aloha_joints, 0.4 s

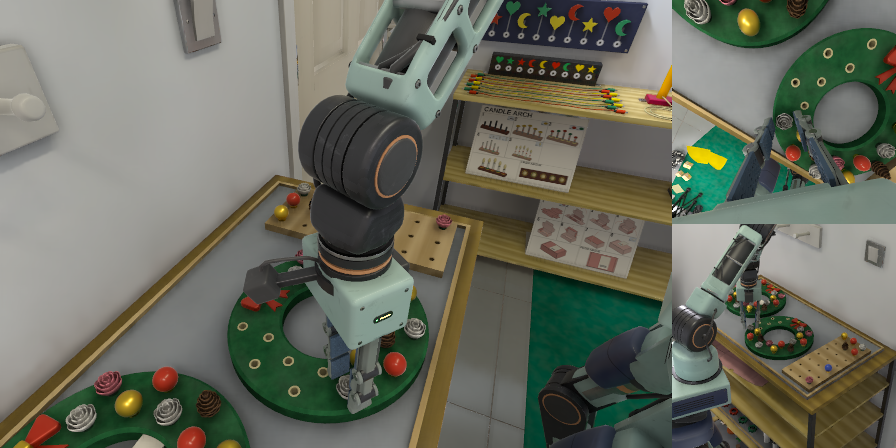R joints -23 49 38 104 -43 43 16, 330 385 65, 0 0 -100, 94 -35 0, 36. Torso joints 424. Base. Camera 174 592 471, 53 -61 -59, -75 -66 1
[-0.402, 0.851, 0.669, 1.823, -0.758, 0.743, 0.276, 0.26, 0.424, 0.000, 0.000, 0.000]

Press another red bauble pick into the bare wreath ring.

[-0.355, 0.808, 0.708, 1.827, -0.724, 0.787, 0.238, 0.26, 0.424, 0.000, 0.000, 0.000]
